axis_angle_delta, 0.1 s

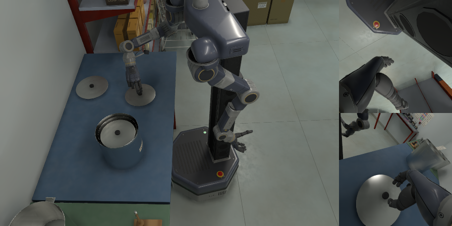R 348 -148 892, 1 4 -100, -3 100 4, 45, tips 15 17 124, 24 77 126, 6 77 126, -10 40 66, -21 39 59. L -210 193 646, -98 -1 -19, -19 0 98, 96, tips 15 21 118, 21 -115 119, 4 -115 120, -13 -116 117, -28 -113 96. Base. Camera 342 1041 2051, -8 -63 -77, -97 21 -7

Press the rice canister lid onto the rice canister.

right position: 0.0 -0.4 -0.3; rotation: -0.74 0.67 -0.02 0.5; gripper: 4.5; thumb: 0.0 -0.1 0.0; index: 0.0 0.1 0.0; ring: 0.0 0.0 0.0; little: 0.0 0.0 0.0
left position: 0.0 0.0 0.0; thumb: 0.0 0.0 0.0; middle: 0.0 -0.1 0.1; ring: 0.0 0.0 0.0
base: 0.0 0.0 0.0
